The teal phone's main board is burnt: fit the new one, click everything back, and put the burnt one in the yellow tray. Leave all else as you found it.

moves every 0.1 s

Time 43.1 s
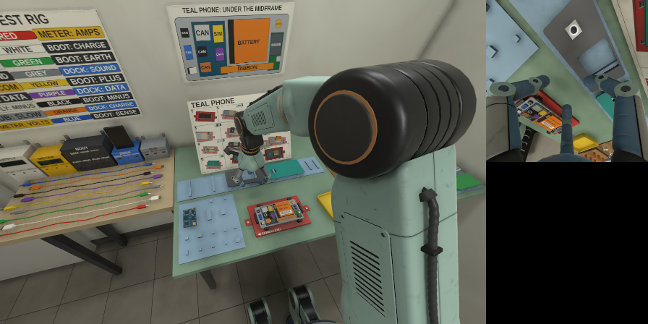C546 R509630356505600499579497562060t500461643i533519643m467519642e535523289 E486546

R521500484498483499500i502501499
R521500483499483499500
R521499483499483498500m499500500
R521499483498483498500
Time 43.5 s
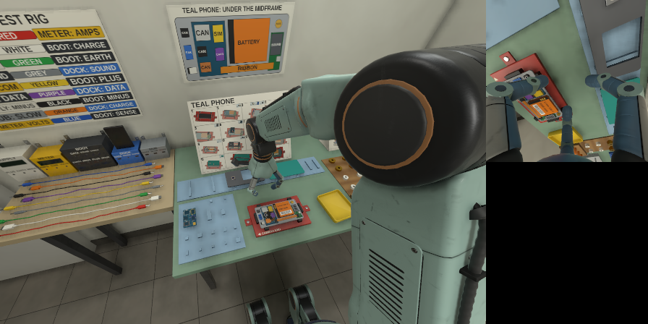C546 R519630349507600499559497580064t500460642i535520642m466520642e539518283 E486546

R521500484498483499500
R522500484498483499500
R525500481499483498500
R528500478499484498500
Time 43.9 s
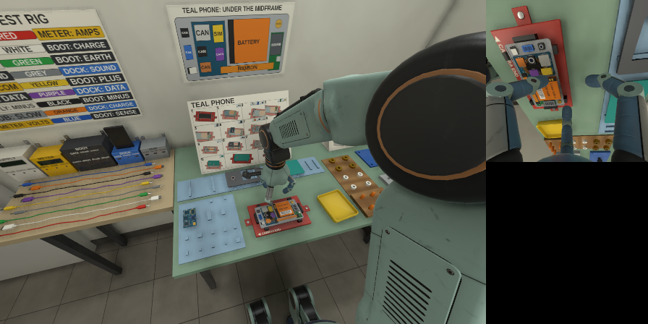C546 R529630341510600499536497593064t500460642i535520642m466520642e543514277 E486546

R527502478499490499500
R525504481499496499500
R516508488
R507511495500500500500
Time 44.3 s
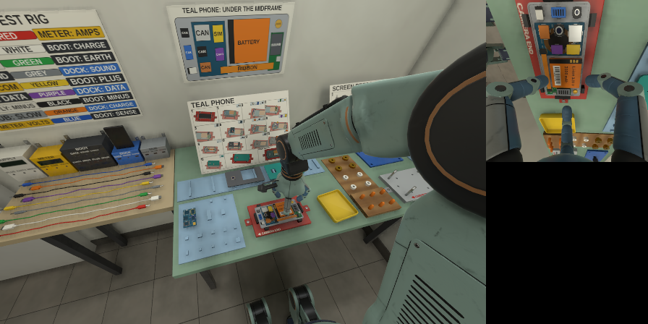C546 R539633334511599499527498596064t500460642i535520642m466520642e545512271 E486546

R501507499
hold
hold
hold
hold
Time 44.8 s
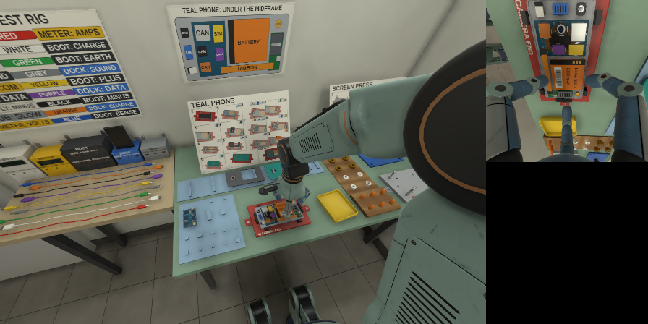C546 R540634333510599499527498596064t500460642i535520642m466520642e545512272 E486546

R500507500
R500513500
R500512500
R500508500
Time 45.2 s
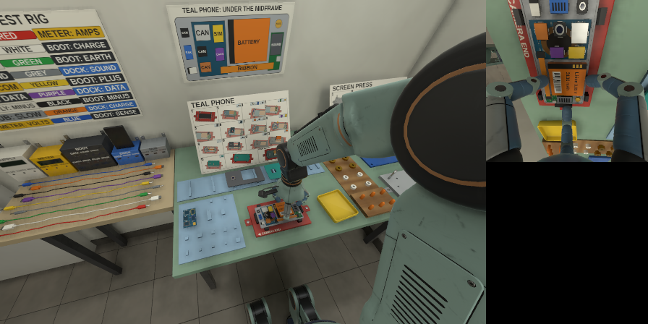C546 R540638333511599499527498596064t500460642i535520642m466520642e545513275 E486546

R500506500
R500505500500500500500
hold
R500505500
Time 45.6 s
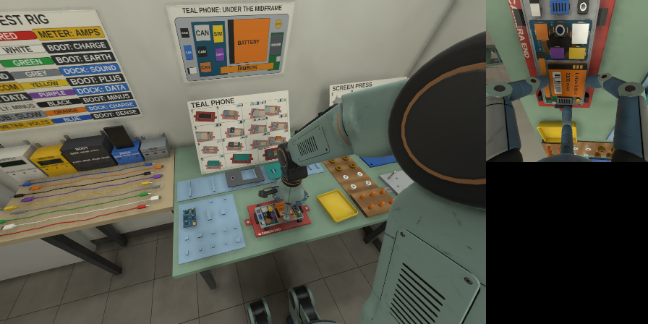C546 R540638333510600499526499596064t500460641i534520641m466520642e545514275 E486546

Rt500502499i495496493m505497493
Rt500510495i489493492m510494491
Rt500512492i490494492m510494492
Ri501500503m503498496
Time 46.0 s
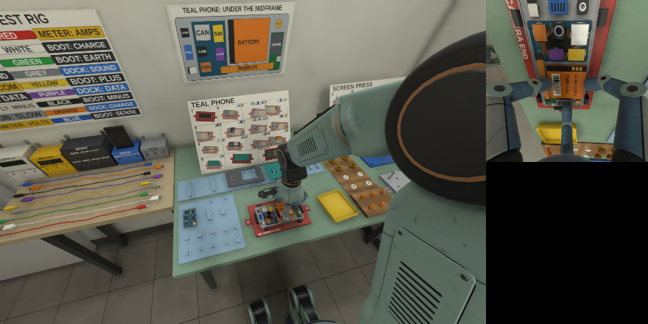C546 R540639333510600498527499596051t500466637i530519636m474515634e545514276 E486546

Rt500505498m502499499
Rt500501503i496496499m504498498
Rt500502503i489491493m509495495
Rt500507500i483488490m513492493
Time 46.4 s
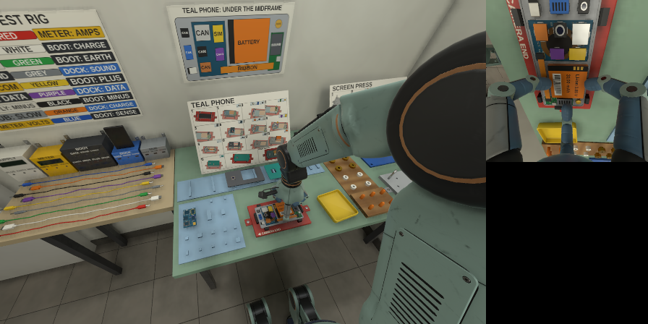C546 R540639333510599499527498596047t500465639i530520637m480512630e545514275 E486546

Rt500510498i483488490m511493493
Ri485488492m507496497
Rm502499499
Rm500500501
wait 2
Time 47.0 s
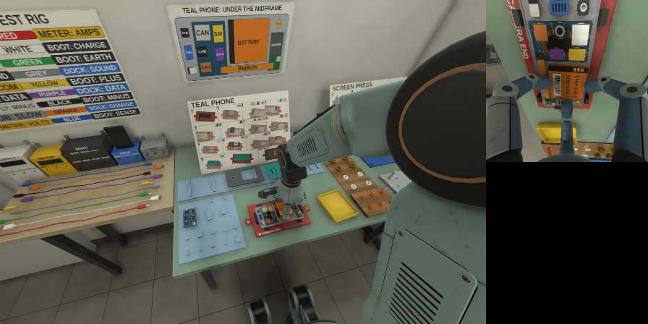C546 R540639333510599499526499596041t500464639i529521636m488507627e545514276 E486546

R501500500i487486492
R501497500
R501496500
R501495500
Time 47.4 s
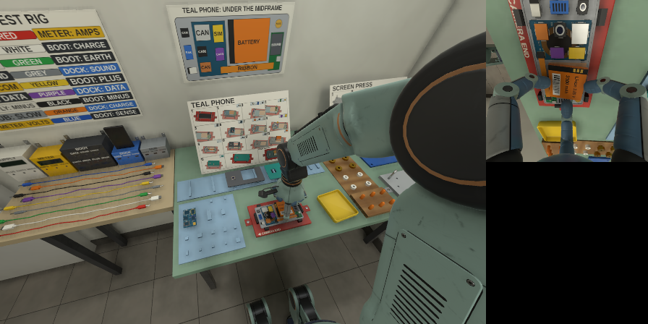C546 R540638333510599499526498596040t500463641i527521635m488507627e545513275 E486546

R500493500t500513495i490486494
R499492500
R500492500i492485495
R500493500
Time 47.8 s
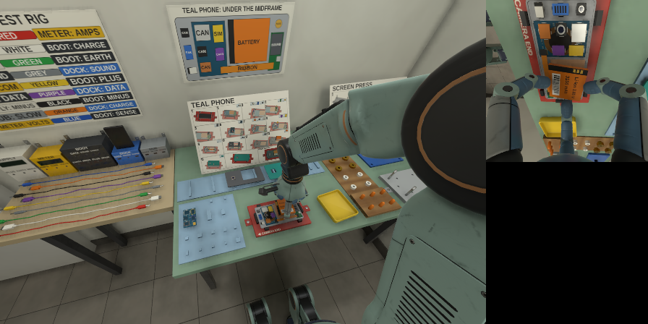C546 R540635333510599499527498596040t500463641i526521635m488507627e545512272 E486546

R500496500t500514494i493484495
hold
hold
hold
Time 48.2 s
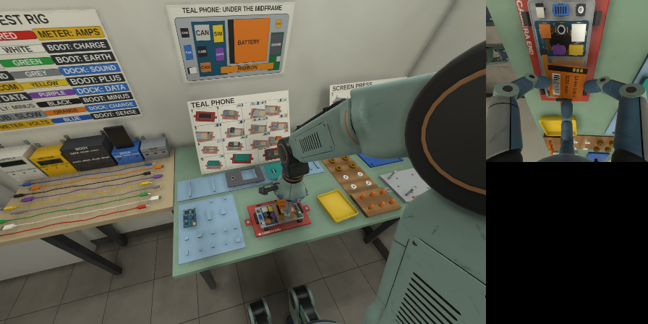C546 R540634333510599499527498596041t500463641i528520636m488507627e545512272 E486546

hold
R504500505i492483494
R508500512
R515500523499499500500
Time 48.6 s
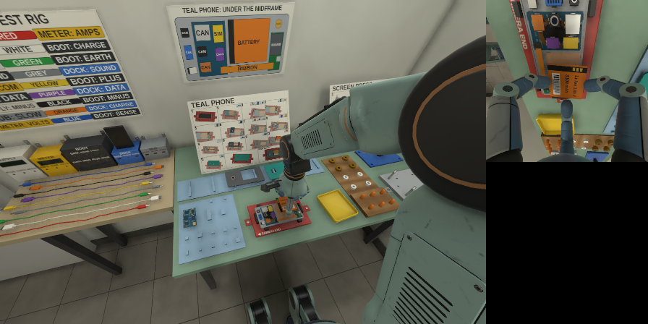C546 R541634336510599499527498596041t500463641i529520636m488507627e545513274 E486546

R522500533
R527500539500498500500
R529500541500498499500
R530500543499498499500
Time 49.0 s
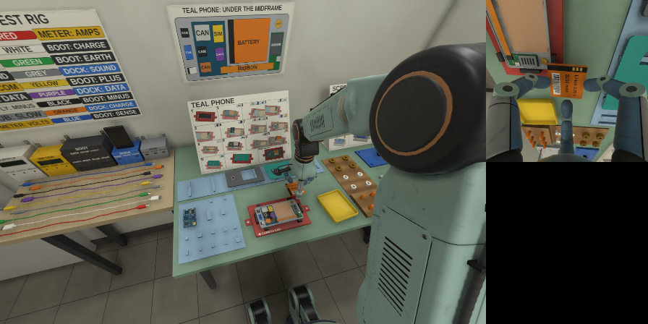C546 R554634354511599497524500597041t500463641i529519637m488507627e547518285 E486546

R530501544499498499500
R530501544500497500500
R529500543500497500500
R530500543500498499500
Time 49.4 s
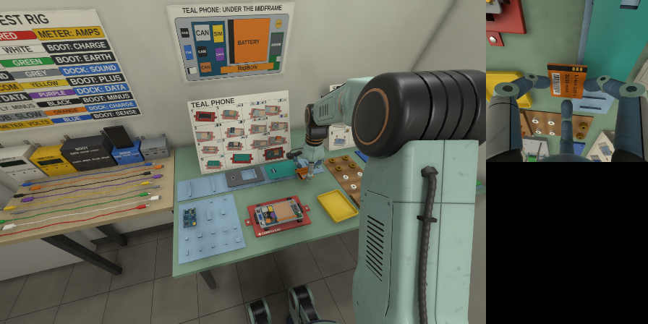C546 R567634374511599496520502598041t500463641i529519637m488507627e552528299 E486546

R529500542500498499500
R528500540500498499500
R524501535
R517504524
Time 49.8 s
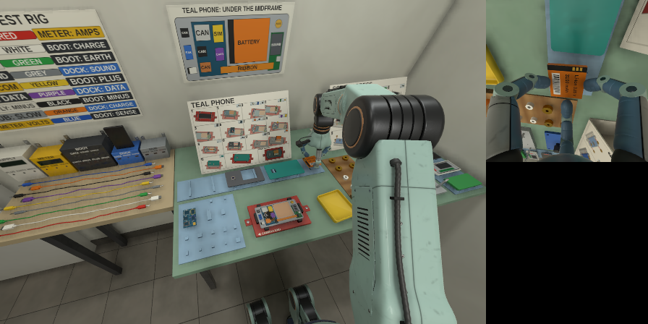C546 R578634390511599495518502598041t500463641i530519637m488507627e558541311 E486546

R509508513500500500500
R503513505
R501516501
R500512500i491484495
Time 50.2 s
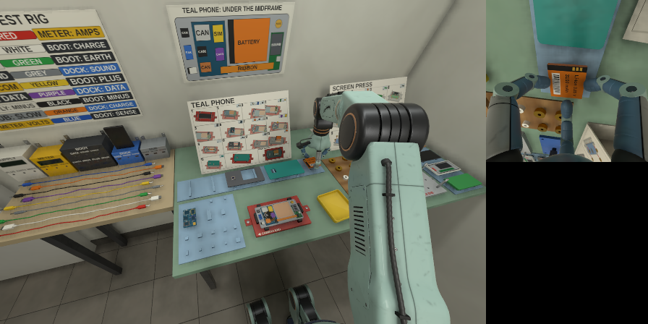C546 R580640392511599495518503598041t500463641i530519637m488507627e559546315 E486546

R500508499
hold
R500502500
hold
Ri489485494
Rt500510497i492488496
Rt500504499i497496499
Rt500498501i501500501m499501500
Rt500495503i503502504m497502500
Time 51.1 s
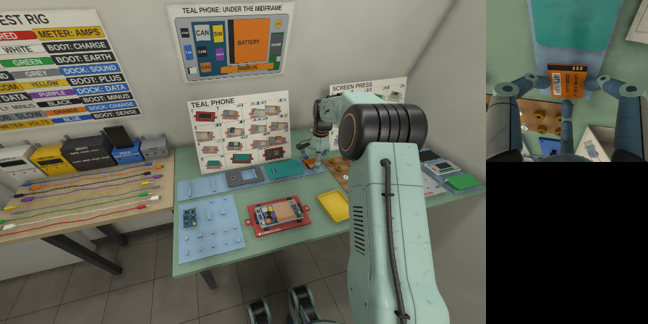C546 R580640392511599495518503598042t500464640i530519637m488507627e560546316 E486546

Rt500492506i505503507m495503501
Rt500492506i510505510m482510514
Rt500497503i507503507m482510514
Rt500502498i504501504m484510512
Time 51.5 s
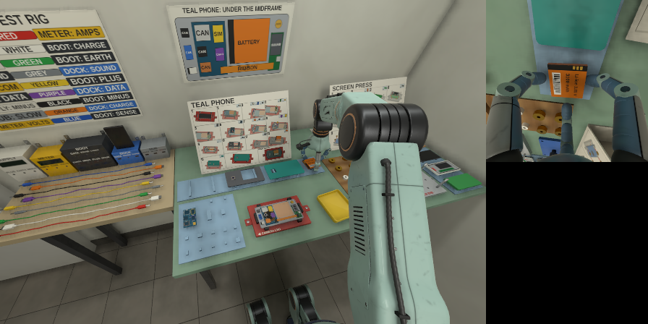C546 R580640392511599496518502598062t500456646i535522646m472516639e559546316 E486546

Ri505501502m491505505
Rm495503502
Rt500502497i506501501
Rt500501498i507502501
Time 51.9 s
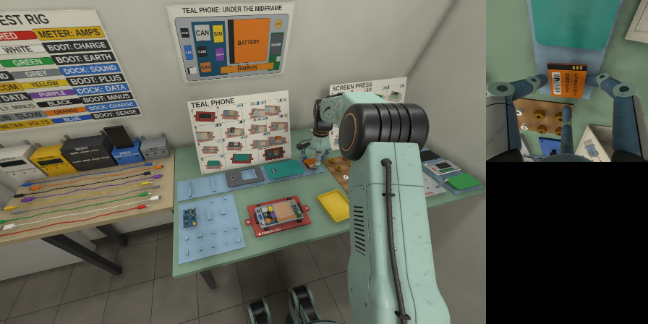C546 R580640392511599496518502598065t500459643i535521646m465520642e560546315 E486546

Ri508502501
R499501500
R499499500i509502501
R499495500
R500492500
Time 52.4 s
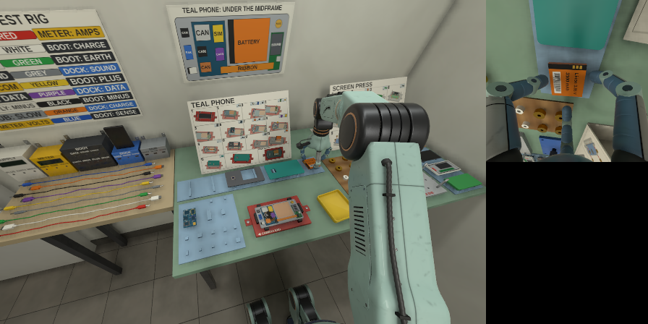C546 R580639392511599496518502598070t500460642i542523647m465520642e559546315 E486546

R500494500i497499497
Ri493498496
Ri493498496
hold
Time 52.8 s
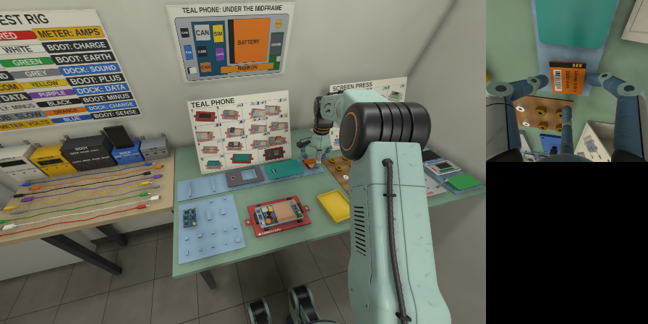C546 R580638392511599495518502598065t500460642i536521643m465520642e559545315 E486546

R500499500t500502498i494497493m505497493
R499494499t500510494i489494490m510494491
R497489495500499500500t500512491i490494491m510494492
R490489484500497500500i491495495m509495496
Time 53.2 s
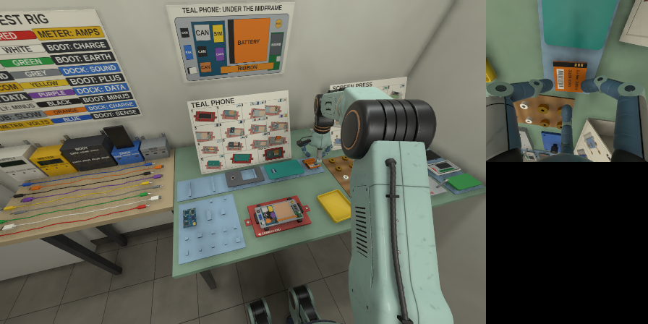C546 R579635390511599496517502598044t500470635i526515634m474515634e559543313 E486546

R483493473500496501500t500505495i492495498m508496498
R476496462501494502500i490494499m510494499
R472498456501491503500t500503499i495497499m505497499
R471499453500489503500t500505500i495497500m505497500
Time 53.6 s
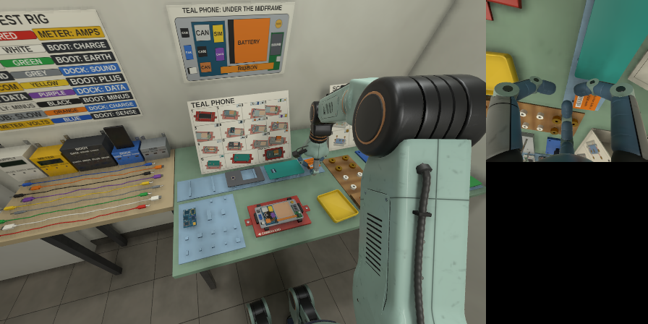C546 R568633373509600498506501600028t500474632i517510632m483510633e554530301 E486546

R470500453499488504500t500506500i497498500
R471500454499489504500
R471499454500489503500t500504500
R471499454500489503500t500504500
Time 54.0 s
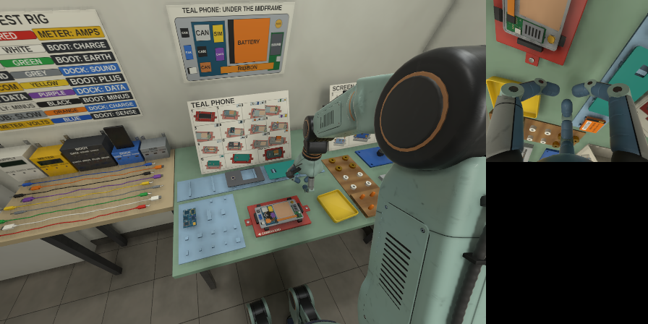C546 R555633353505600500488501599020t500480633i515508633m485509633e550519286 E486546

R470500453500489504500t500502500
R471500454500491503500t500502498i495498497m505497497
R472500455499493503500t500500499i499500500m501500500
R475501460499495502500t500503498i496498497m505497497
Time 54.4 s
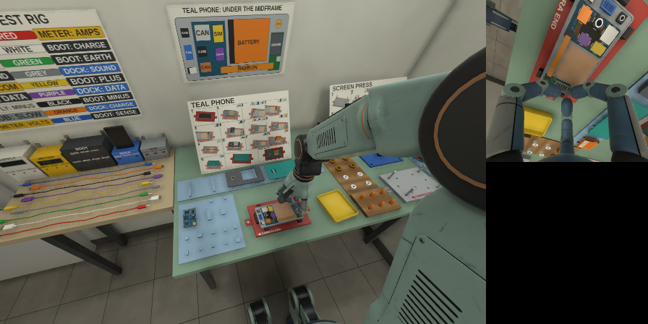C546 R543634333501600501475499597016t500482631i512507631m487507632e547512271 E486546

R479503467t500501501i502501501m498501501
R486508479i502501501
R495512492
R499508499
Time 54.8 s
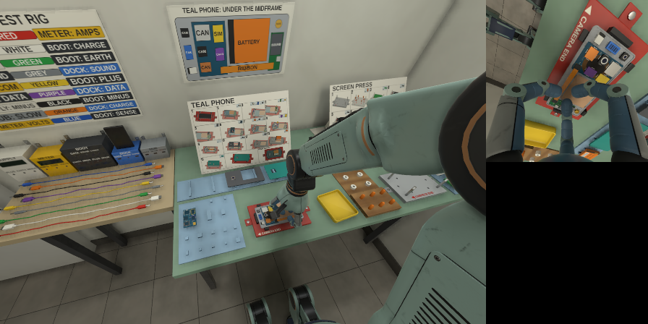C546 R538637325500600500474500597017t500483632i514508632m486508632e547510267 E486546

hold
R500500500
hold
hold
R500505500
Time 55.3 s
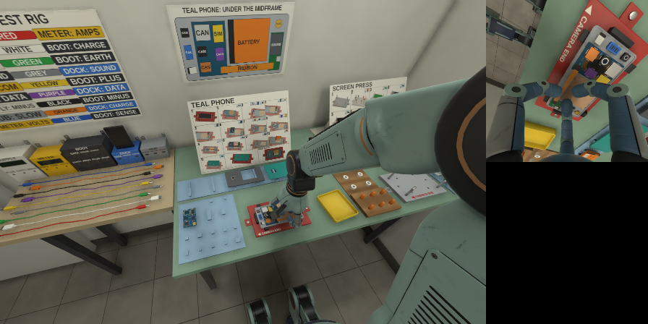C546 R538637325500600500474500597017t500483632i514508632m486508632e547510267 E486546

R500510500
R500509500
R500506500
R500504500
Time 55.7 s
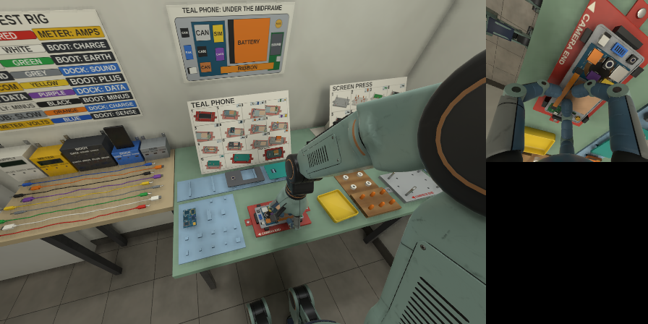C546 R538641325500600500474500597017t500483632i514508632m486508632e546511270 E486546

hold
hold
hold
R500500500499500500500t500505500i496498500m504498500
R500501500
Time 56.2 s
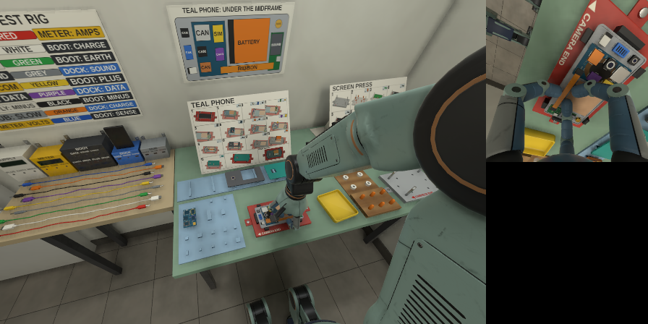C546 R538642325500600500474500597016t500484632i514508632m486508632e546512271 E486546

Rt500505500i496498500m504498500
Rt500499500i496497500m504498500
Ri496497500m504497500
Ri496497500m504497500
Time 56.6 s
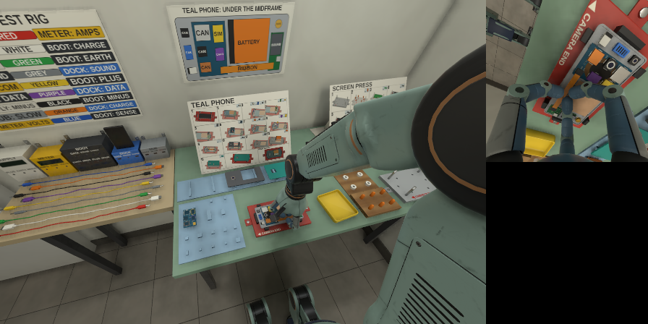C546 R538642325500600499474501597009t500486633i510506633m490506633e546512271 E486546

Ri496497500m504497500
Ri496497500m504497500
Rt500501499i498498498m502498498
Rt500504498i496497496m504497496
hold
R500499499i495497496m505497496
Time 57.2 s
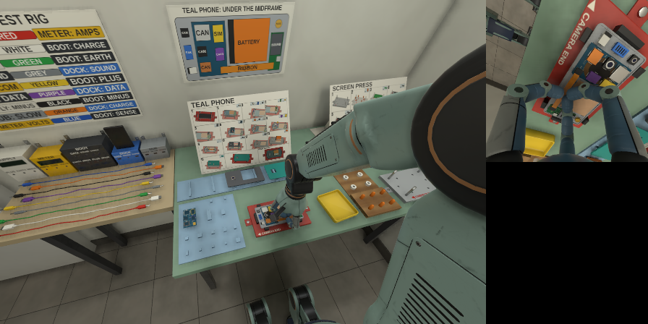C546 R538642325500600499474501597004t500486632i506504632m493505632e546512271 E486546

Ri496497497
R500498499
R500497500
R500498500t500503499
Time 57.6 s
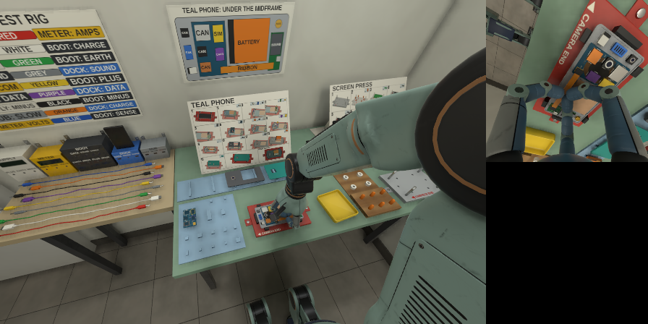C546 R538641325500600499474501597003t500487632i506504632m494504632e546512270 E486546

R500497500
R500494500
R499491501
R493487505
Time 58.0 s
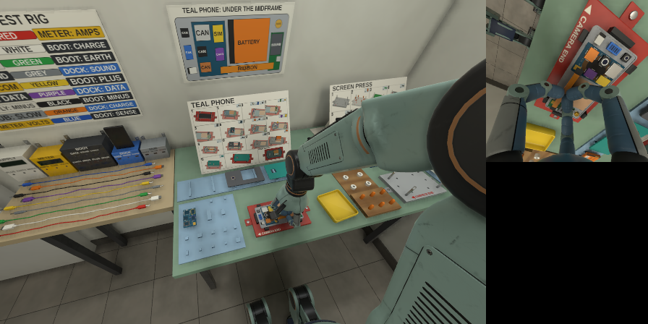C546 R537637325500600499475501597003t500487632i506504632m494504632e546511268 E486546

R485485511
R474491520
R464498528
R458500532
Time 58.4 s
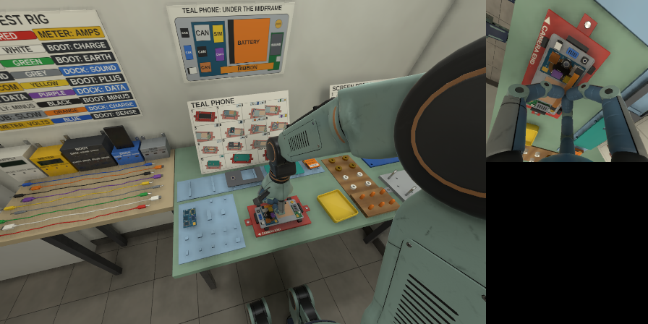C546 R527634333501600499474501597003t500487632i506504632m494504632e544513273 E486546

R457500532
R458502532
R459505531500501501500
R467515525
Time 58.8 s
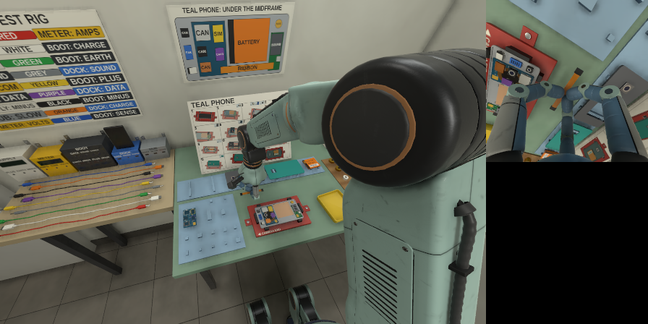C546 R506636348501600498475502597003t500487632i506504632m494504632e536520285 E486546

R477525518
R488526509
R496521503
R500514500
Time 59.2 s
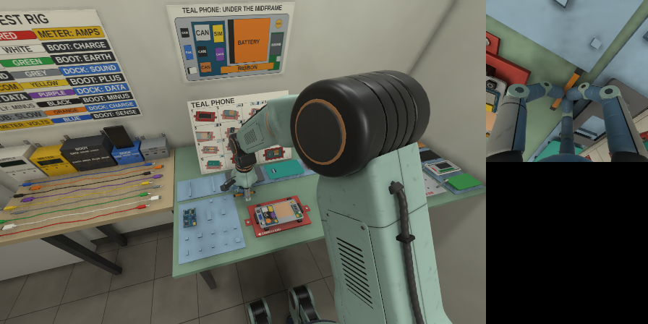C546 R501646352500600499475501597003t500487632i506504632m494504632e531527293 E486546

R501508499
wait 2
Rt500502499i497498498m503497498
Rt500500499i502500499m498500499
Rt500497500i507503500m494503500
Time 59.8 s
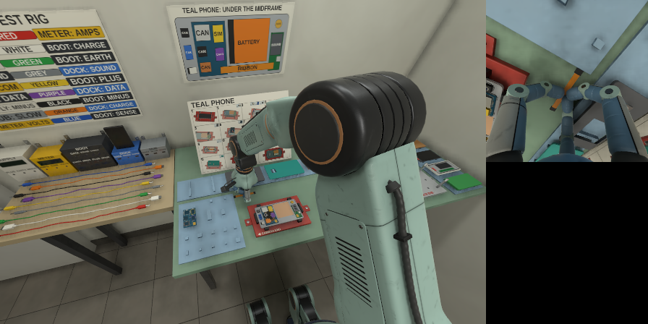C546 R501647352500600499475501597004t500487631i506505631m493505632e530527294 E486546

Rt500496501i508504501m492504501
R500501500i508504502m491504502
Ri506503502m492504502
Rt500498501
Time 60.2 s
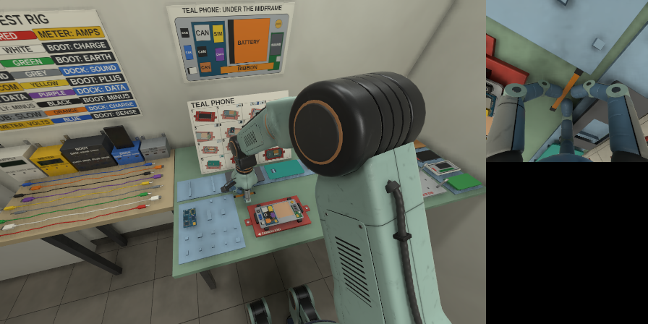C546 R501647352500600499475501597015t500484632i513508632m487508632e530527294 E486546

Rt500498501i504502501m495503501
R500499500i504502502m496502502
R500496500
R501488499500501500500t500501500i501501500m498501500
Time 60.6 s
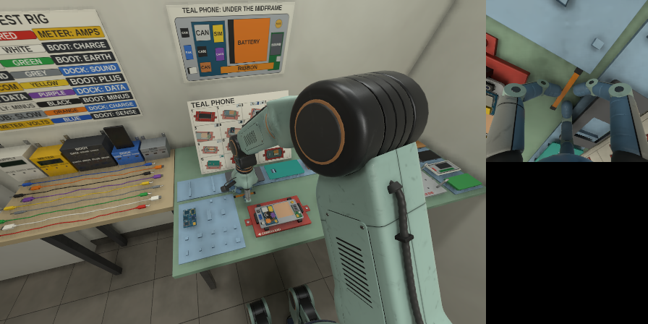C546 R501645352500600499476501597023t500482633i517510633m482510633e531527293 E486546

R502477498500504500500t500504498i495497497m505497497
R505472493500509500500t500501500i498499499m503498499
R511475485500514500500t500503499i496498498m505497498
R516481477500517500500t500505497i493496496m507496496
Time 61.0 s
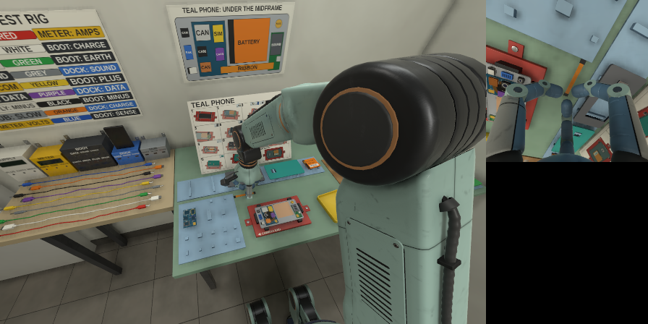C546 R505635347499600499491501600016t500485632i514508631m486508631e534521286 E486546

R519489473500518499500t500499500i500500501m500500501
R520495471500519499500t500497501i502501502
R521499471500519500500
R521501470500516500500
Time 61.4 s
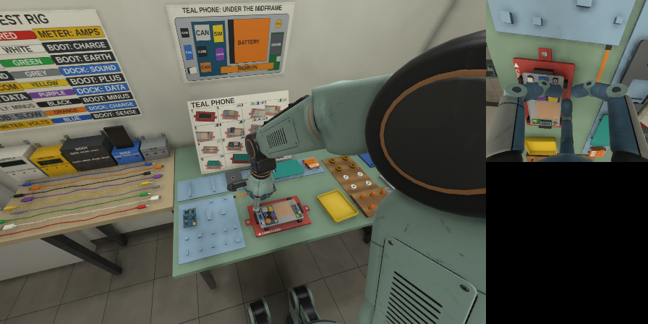C546 R513633336500600500516500599016t500484632i514508632m486508632e540514275 E486546

R520503471499511500500
R516506478499506499500
R509510488
R503509496500500500500
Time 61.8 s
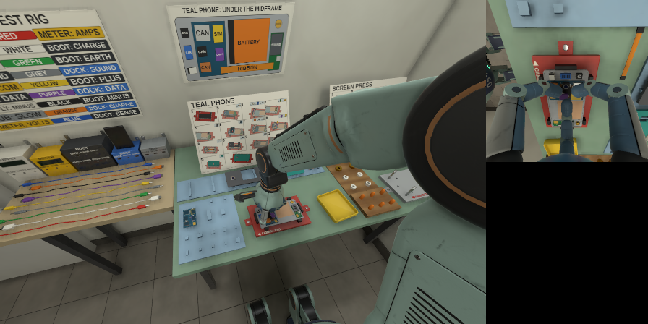C546 R520636326500600500527500596017t500483632i514508633m485508632e543512270 E486546

R500505499
hold
hold
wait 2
R499505500
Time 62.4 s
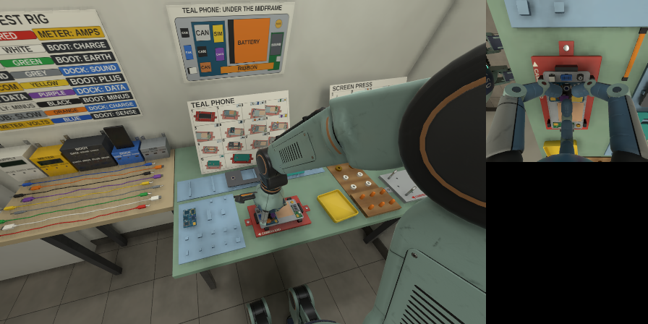C546 R520637326500600500527500596017t500483632i514508633m485508632e543512271 E486546

R499510499
R499510499
R500507500
R500503500
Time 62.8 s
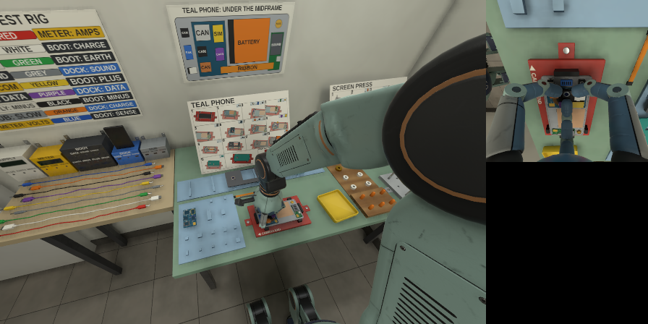C546 R519640326500600500527500596017t500483632i514508633m485508632e542513273 E486546

hold
hold
Rt500505500i496498500m504498500
hold
Rt500505500i496497500m504498500
